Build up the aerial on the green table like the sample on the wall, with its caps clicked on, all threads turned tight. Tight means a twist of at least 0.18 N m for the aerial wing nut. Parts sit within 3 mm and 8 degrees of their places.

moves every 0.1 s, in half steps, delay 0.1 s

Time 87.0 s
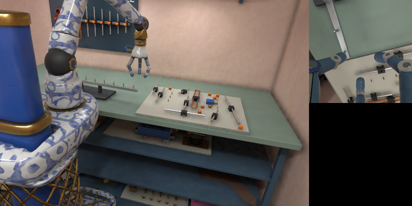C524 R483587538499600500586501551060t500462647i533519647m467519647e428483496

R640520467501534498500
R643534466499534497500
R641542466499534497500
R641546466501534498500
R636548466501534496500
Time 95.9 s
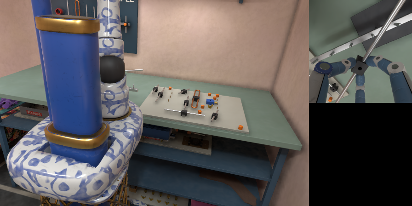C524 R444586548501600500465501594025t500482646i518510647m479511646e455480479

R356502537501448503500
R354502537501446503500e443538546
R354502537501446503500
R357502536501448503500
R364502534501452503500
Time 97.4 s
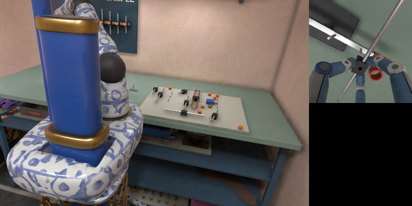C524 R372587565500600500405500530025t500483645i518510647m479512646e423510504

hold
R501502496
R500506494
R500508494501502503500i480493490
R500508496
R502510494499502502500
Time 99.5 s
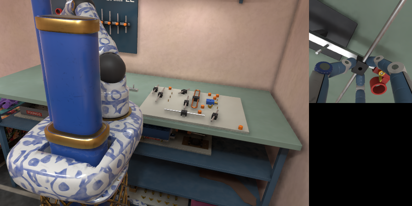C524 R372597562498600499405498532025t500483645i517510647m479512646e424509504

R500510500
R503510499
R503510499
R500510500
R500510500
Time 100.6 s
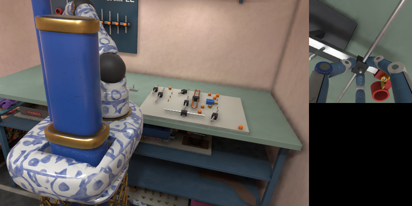C524 R372601562498600499405498532025t500483645i517510647m479512646e424511505

Rt500508496i480493490m519494491
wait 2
R502500501t500504498i489496495m510497496
R502498501t500500501i499500500m500499500
Rt500499500i501500500m499500500
Rt500498500i501501500m499500500
Ri501501500m499501500
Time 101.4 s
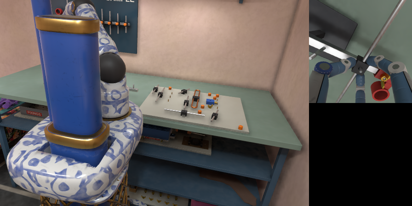C524 R372601562498600499405498532027t500482646i519511647m478512647e424511505

Rt500497500i502501500m498501500
Rt500492500i506504499m495503500
R501490498t500493500
R501474498t500489500i508505499m492505500
R509454499t500487501i510506500m489506500
R525436497t500483501i513508500m486508500
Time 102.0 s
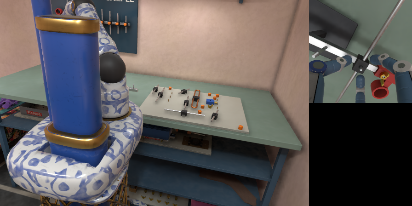C524 R373598562498600499405498532044t500472646i526515646m472516647e424510504

R557442492t500485500i513507500m487508500
R596466486t500490500m493505500
R625486483498498499500m498501500
R641494481
R648498479
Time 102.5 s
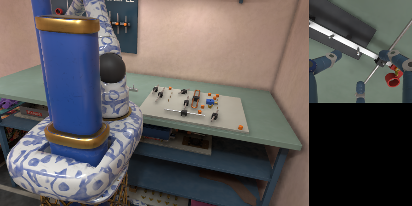C524 R392587559498600500405498532079t500453647i541523646m458525647e437495498

R651500478500498500500
R648500479
R650498480499498497500
R650498480
R648500479
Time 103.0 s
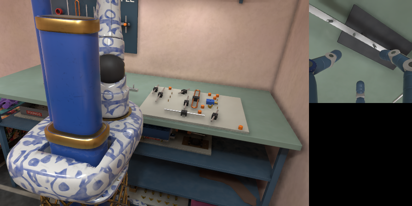C524 R433587554497600500405498530080t500452647i541524646m458524647e456484487

R648500479498498499500
R650500480
R650500480499498497500
R647498481501498498500
R646500480501498498500
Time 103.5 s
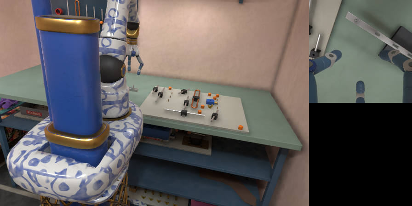C524 R474587548498600499404498528080t500452647i541524646m458524647e469480481

R639502482
R636510483e539514511
R639524482501498498500
R639536482
R641542481501498496500
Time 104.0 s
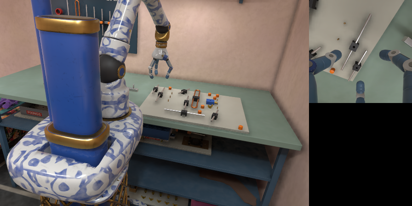C524 R513589543498600500404498527080t500452647i541524646m458524647e482484482

R639544482
R632546482
R618542485501498498500
R598536487
R572526492
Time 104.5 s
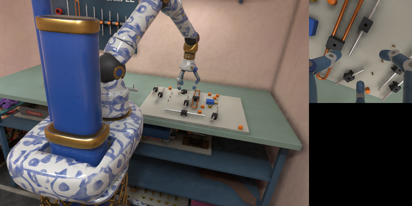C524 R549601537499600499403499525080t500452647i541524646m458524647e502496487

R545516496
R522508498
hold
R502500501501500498500
R499500502
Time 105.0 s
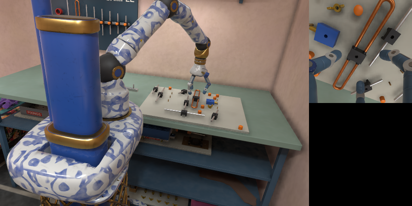C524 R561605535499600500403499525080t500452647i541524646m458524647e510502488

hold
hold
R500510500t500503500i498499500m503499500
R502522501t500505500i496498500m504498500
R502532501500498500500t500505500m505498500
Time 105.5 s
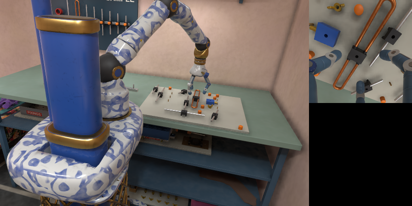C524 R561606536500600500403500525079t500453647i541524646m459524647e510503489

R502536501t500505500i496498500m504497500
R500530500t500505500i496498500m504497500
R500520500t500505500i496498500m505497500
R498508499t500505500i496498500m505497500
Rt500505500i496498500m505497500
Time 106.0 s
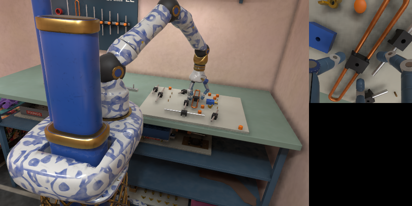C524 R561614536500600500403500524065t500461647i536521646m465520647e512507490

Rt500505500i496497500m505497500
Rt500505500i496497500m505497500
Rt500502500i496497500m505497500
Rt500499500i496498500m505497500
Ri496498500m505497500
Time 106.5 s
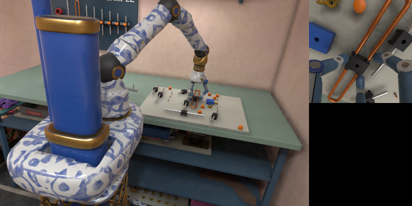C524 R561614536500600500403500524051t500467647i530517647m472516647e512506490

Ri496498500m506497500
Ri496498500m506497499
Ri496497500m506496499
Ri496497500m500499499
Ri496497500
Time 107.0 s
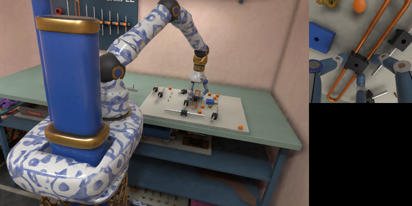C524 R561614536500600500403500524044t500465647i525515647m478514647e512506490

Ri495497500
Ri495497500
Ri495496499
Rt500504499i496497498m503498499
Rt500511497i489493495m511494496
Rt500517495i483489491m517490492
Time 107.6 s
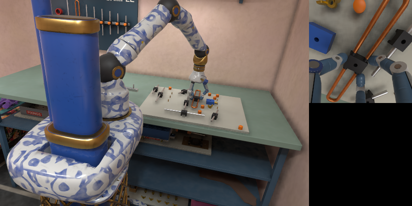C524 R561614536500600500403500524041t500465647i520513647m478513646e512506490

Rt500518494i482487490m516489492
Rt500518494m515489492
R500500500i485487491
hold
Rm514488492
R500498500
R500484500
R500464500i486486491
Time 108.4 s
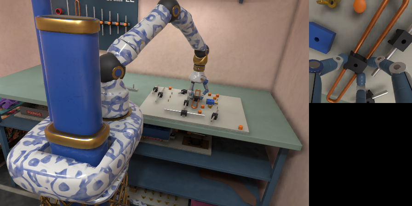C524 R561614536500600500403500524036t500466647i517512646m481512645e512506490

R491432501
R477408504
R445402508i486486491m513488493
R411412512
R382436515499502502500
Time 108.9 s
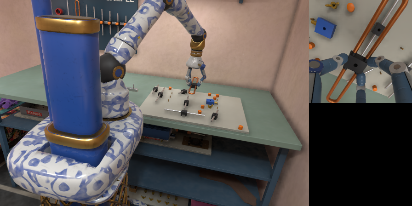C524 R553593537501600500403500524036t500466647i518512646m481512645e504496486

R366462518
R359482519497502501500i486485491m512487493
R357494518
R356498520
R357498518499502502500i487485492
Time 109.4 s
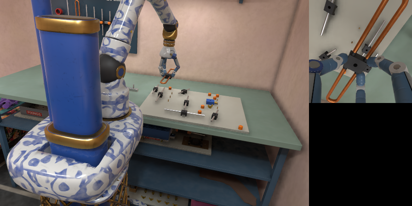C524 R516586542501600500403501526036t500465647i518512646m481511645e485484480

R357500518
R359500519
R357500518499502502500
R357500518
R359500519500502500500
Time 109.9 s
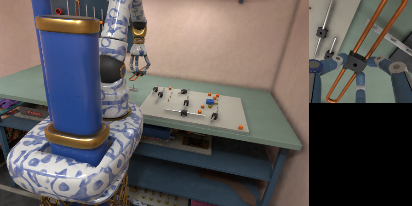C524 R477586548500600500404500527036t500465647i518511646m481511645e471480479

R361500520i488485492m511487493e453506520
R359500519
R359500519499500502500
R361500518499502502500
R361500518
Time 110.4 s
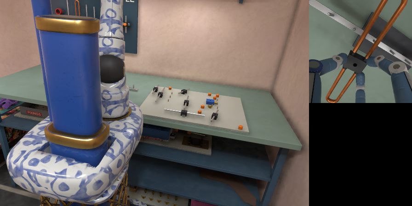C524 R438586553501600500404501529036t500465647i518511646m481511645e458482485

R359500519
R361500520500502500500
R367500520i489485493m510487494
R377500518
R402500513
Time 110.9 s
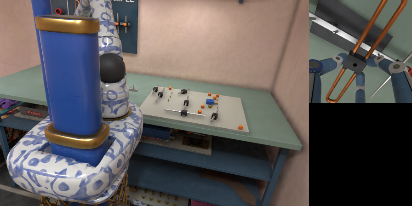C524 R400586558501600499405501530036t500465647i518511646m481511645e443492495

R427500510
R447500509
R460500508
R480500503502502501500i490485492m509488494
hold
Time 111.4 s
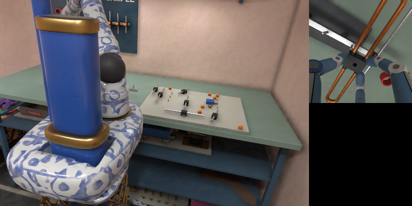C524 R383586561500600500405501531036t500465647i518510646m481510645e432500500

hold
hold
hold
R505500498
R508502497
R509502495500498500500
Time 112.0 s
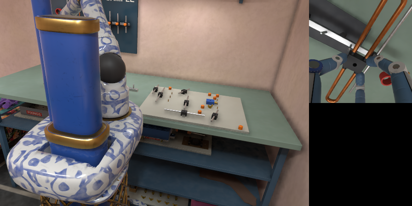C524 R383586560500600500405500531036t500464647i518510646m481510645e432500500

R509502493
R511502494t500520493i491485493m508487494
R511502494
R509502493
R509502495
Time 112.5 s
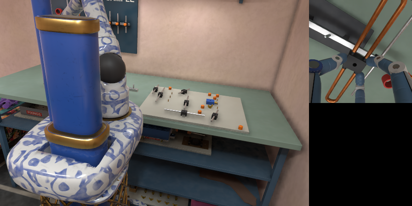C524 R386587559500600500405500530036t500464647i518510646m481510645e434498499

R509502495
R506506496
R503508497
R502510501
R502510501
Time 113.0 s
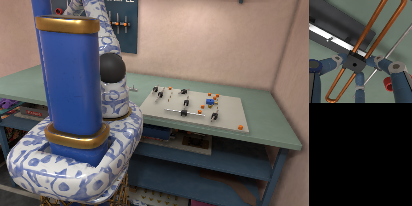C524 R387589558500600500405500530036t500464647i518510646m480510645e435497498

R500510500
R500510500
R500510500
R500498500
R500498500
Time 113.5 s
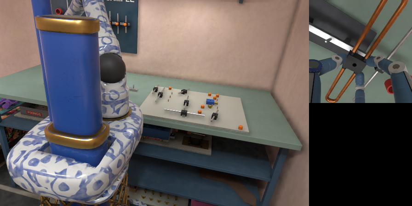C524 R387591558500600500405500530036t500464647i518510646m481510645e434498499

hold
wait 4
R500498500
R500496500
R501496498499498502500
R501498498
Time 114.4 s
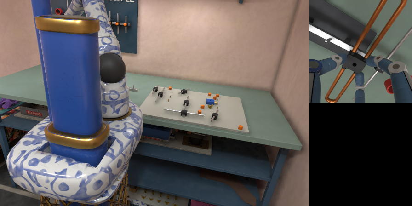C524 R387590558500600500405500530036t500464647i518510646m481510645e434498499

R500504500
R500508500
R500510500
R502512501
R503512499
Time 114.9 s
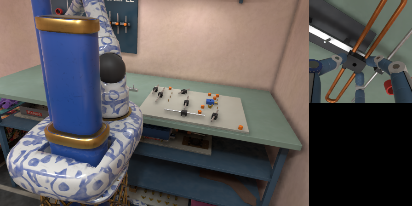C524 R387592558499600500404500529036t500464647i518510646m481510645e435498499

R501512498
R500510500
R502510501
R502510501
R500510500
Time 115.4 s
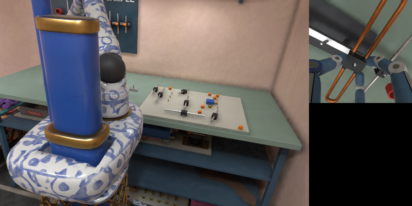C524 R387595558499600500404500529036t500464647i518510646m481510645e434499500

R500510500
R500510500
R500510500
R501510498
R503510499
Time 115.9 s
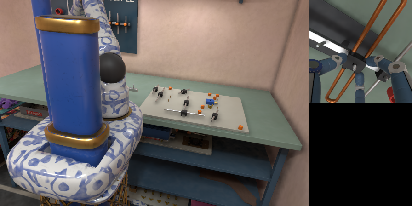C524 R387598558500600500404500529036t500464647i518510646m481510645e434500501

R502510501
R502512501
R500510500
Rt500521493i492486494m508488495
R500498500
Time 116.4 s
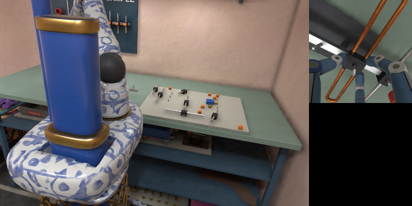C524 R387601558499600500404499529036t500464647i518510646m481510645e433501502

hold
R502500501
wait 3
Rt500511497i495494497m504494498
R500498500t500499500i499500500m501500500
Ri501500500m499500500
Rt500498500i502500500m498500500
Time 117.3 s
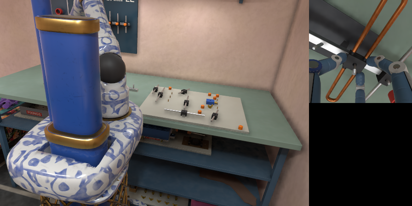C524 R387600558499600500404500529038t500462647i519511646m480511646e433501502

Rt500499500i502500500m498500500
Rt500498500i503501500m497501500
Rt500495500i511506500m489506500
R501490498i512506500m489507500
R500476500t500492500i515508500m487508501
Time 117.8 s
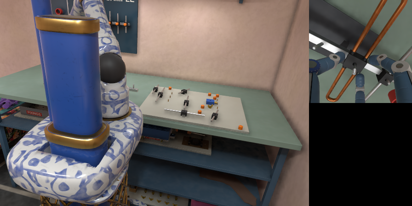C524 R387600558500600500404500529051t500458647i525514647m474514646e433501502

R509458499500504500500t500493500i511506500m490506501
R525440497500508500500t500496500
R553444491500514500500t500501500
R589466486498526499500t500503500i501501500m499501500
R619486483498534499500t500504500
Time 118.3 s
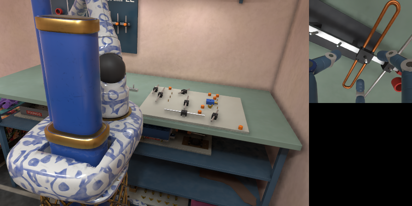C524 R396588556499600500407499538073t500453647i538521647m462521647e438494497

R636494479499538497500i500501500
R644498478499542497500
R644498478498542499500
R643500477498540499500
R643500477499542497500
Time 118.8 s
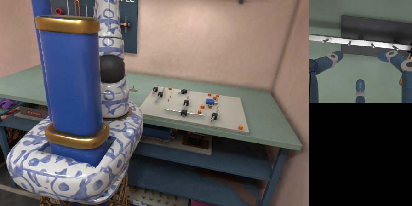C524 R434587551499600500428499569072t500456647i538522646m462521647e453483485

R642498479499542497500
R642498479498542499500
R642500479498540499500
R642500479499540497500
R644500480499542497500
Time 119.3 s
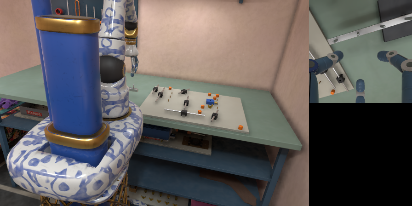C524 R473587544499600500460499591072t500456647i538522646m462521647e464479478

R642500479499542497500
R642506479499540497500
R642514479501540498500
R641522481501542498500
R639526480501540498500
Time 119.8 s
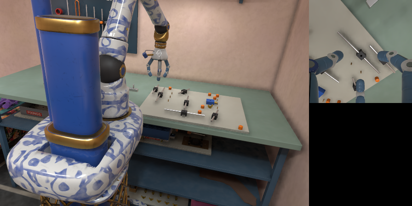C524 R512589538499600500498500600072t500456647i538522646m462521647e475481480

R639530480499540497500
R639532480499542497500e560544539
R639532480501542498500e565550537
R639532480501540498500
R635532480501538498500
